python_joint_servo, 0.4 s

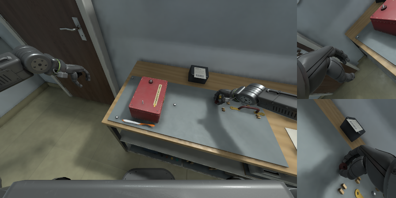R joints 96 79 -120 103 59 -35 42, 507 -409 804, 0 0 -100, 100 0 0, 19, tips 13 22 104, 20 53 105, 5 54 105, -8 34 48, -18 34 44. L joints 100 76 -99 109 83 -54 16, 521 319 944, 0 0 -100, -94 35 0, 36, tips 13 -15 104, 20 -63 106, 5 -63 105, -8 -34 55, -18 -32 50. Torso joints 648. Base. Head 0 52. Camera 128 0 1311, 61 0 -79, 0 -100 0
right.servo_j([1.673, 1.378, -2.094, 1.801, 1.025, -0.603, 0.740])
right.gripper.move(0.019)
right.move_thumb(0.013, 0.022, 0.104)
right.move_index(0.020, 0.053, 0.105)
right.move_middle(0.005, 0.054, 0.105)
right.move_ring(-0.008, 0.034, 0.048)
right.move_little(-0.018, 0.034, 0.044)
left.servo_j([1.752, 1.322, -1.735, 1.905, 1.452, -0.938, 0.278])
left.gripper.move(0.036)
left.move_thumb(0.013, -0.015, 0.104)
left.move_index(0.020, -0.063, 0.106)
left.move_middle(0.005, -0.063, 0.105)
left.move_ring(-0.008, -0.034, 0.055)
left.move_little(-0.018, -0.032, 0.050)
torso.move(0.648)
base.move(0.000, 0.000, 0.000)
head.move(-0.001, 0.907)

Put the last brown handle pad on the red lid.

right.servo_j([1.782, 1.398, -1.997, 1.998, 1.153, -0.786, 0.613])
right.gripper.move(0.004)
right.move_thumb(0.014, 0.032, 0.102)
right.move_index(0.019, 0.047, 0.104)
right.move_middle(0.005, 0.049, 0.103)
right.move_ring(-0.009, 0.035, 0.047)
right.move_little(-0.018, 0.035, 0.043)
left.move_ring(-0.008, -0.034, 0.056)
left.move_little(-0.017, -0.032, 0.049)
